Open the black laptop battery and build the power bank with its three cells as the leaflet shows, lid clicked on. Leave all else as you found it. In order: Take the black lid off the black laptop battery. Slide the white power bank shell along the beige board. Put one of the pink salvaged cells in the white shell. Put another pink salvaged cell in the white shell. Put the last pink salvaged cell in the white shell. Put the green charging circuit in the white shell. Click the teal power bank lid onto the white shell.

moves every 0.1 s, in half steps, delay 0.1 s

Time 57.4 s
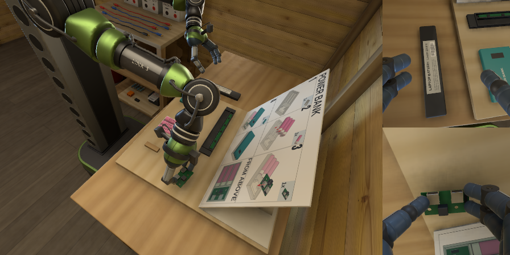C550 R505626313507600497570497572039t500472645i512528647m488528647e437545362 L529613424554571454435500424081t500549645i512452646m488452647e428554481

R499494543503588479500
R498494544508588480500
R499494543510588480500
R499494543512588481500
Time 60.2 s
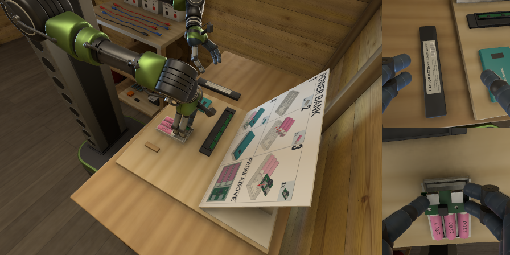C550 R508625352500600500452500412039t500472645i512528647m488528647e421553369 L529613424554571454435500424081t500549645i512452646m488452647e428554481

R499530499497498503500
R497526500499498501500
R497520500
R497514500
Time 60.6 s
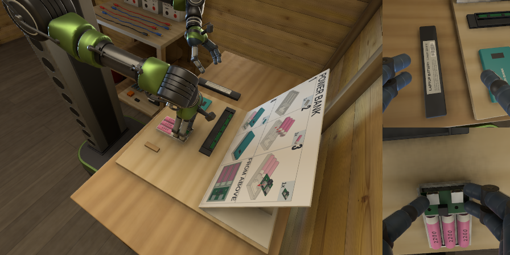C550 R508630352498600499453498412039t500472645i512528647m488528647e423552369 L529613424554571454435500424081t500549645i512452646m488452647e428554481

hold
hold
hold
Rt500506499i500494499m500494499 L484506467503494497500
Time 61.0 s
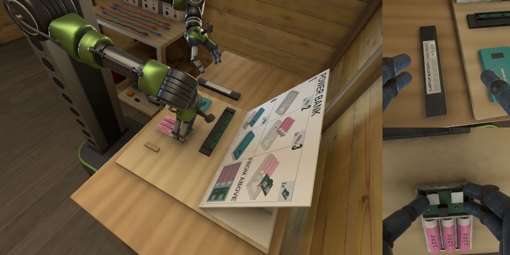C550 R508631351499600499453498412039t500472645i512528647m488528647e423552369 L529613424554571454435500424081t500549645i512452646m488452647e428554481

Rt500502500i500498500m500498500 L470516432506486497500
Rt500499500i500501500m500501500 L456524397510480495500
R497496500t500498500i500502500m500502500 L449526383511476494500
R494480500500498497500t500497500i500503500m500503500 L449524383510476492500
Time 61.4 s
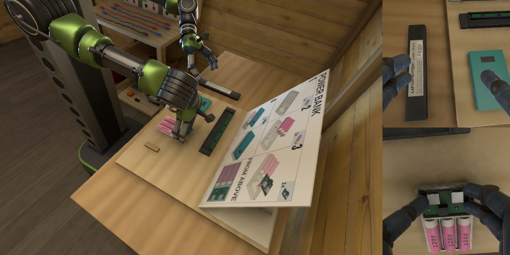C550 R508631351499600499453498412041t500471645i512529647m488529647e423552369 L524616411559572464443506418081t500549645i512452646m488452647e429553489

R486462495500496492500t500498500 L453522395507480493500
R454444479499486475500 L464524421503486494500
R416436464497474456500 L475528447503492497500
R383432450492462438500t500499500 L485520472
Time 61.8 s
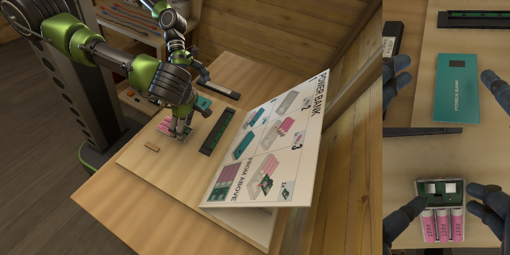C550 R502623348510599499460503409045t500469645i512531647m488531647e413555372 L518621396565571473452511413081t500549645i512452646m488452647e438554491

R366428445488458427500 L491510489500498500500
R360428443482456422500
R366430445478458423500i500500499
R385438451479466432500
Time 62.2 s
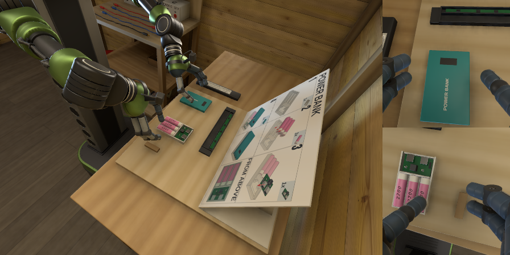C550 R481611339552586499486507401046t500468645i512531647m488531647e392556385 L517622395565571473452511413081t500549645i512452646m488452647e439555491

R406450460481474444500
R441468476486484465500 L500500500
R470484489
R489494498497496494500
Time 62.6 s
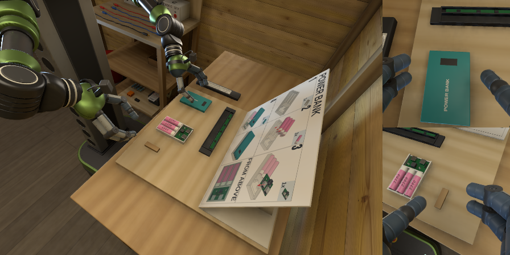C550 R469604333572570499499500400046t500468645i512531646m488531647e390555393 L517622395565571473452511413081t500549645i512452646m488452647e439555491

hold
hold
hold
L499522501
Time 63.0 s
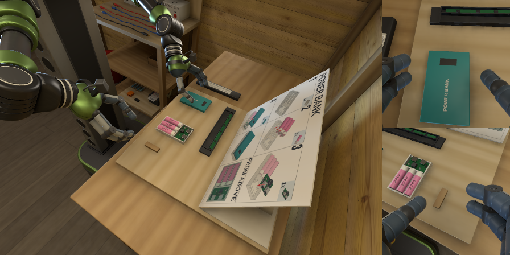C550 R469604333572569500500500400046t500468645i512531646m488531647e391555393 L517622395565571473452511413081t500549645i512452646m488452647e439555491

L499546501
L499556501
L499548501
L499536501499502499500
